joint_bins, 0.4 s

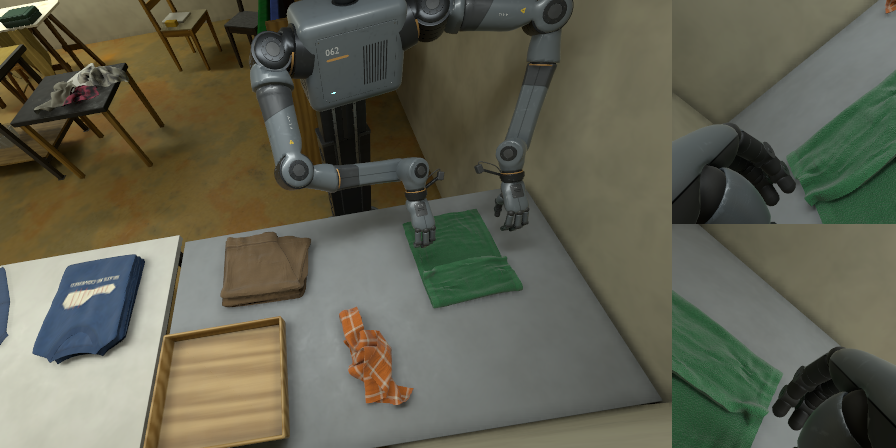R joints 48 17 -94 93 9 -84 111, 455 83 134, 4 -1 -100, 99 -14 4, 38, tips 17 19 123, 26 74 125, 6 74 125, -15 74 121. L joints 57 81 -114 98 -31 -18 133, 498 339 137, 5 0 -100, -99 14 -5, 38, tips 17 -19 124, 26 -74 125, 6 -74 124, -15 -74 121. Torso joints 858. Base. Camera 896 -260 999, -56 9 -82, 30 95 -10

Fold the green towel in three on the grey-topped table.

127 127 128 134 128 119 129 102 128 128 128 128 128 128 128 128 128 128 128 128 127 134 128 135 126 126 127 101 128 128 128 128 128 128 128 128 128 128 128 128 128 128 128 128
